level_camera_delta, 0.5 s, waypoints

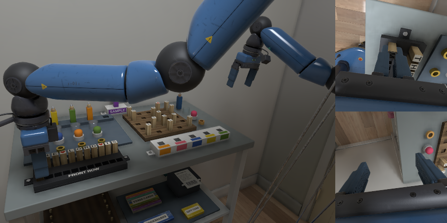R 310 227 907, -13 98 12, -87 -6 -50, 94. L -286 359 457, 0 100 0, -49 0 87, 14. Base. Camera 1255, 2 38 93, 100 -6 0

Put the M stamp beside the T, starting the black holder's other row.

R500500500 L500501500500500500513 B500500500
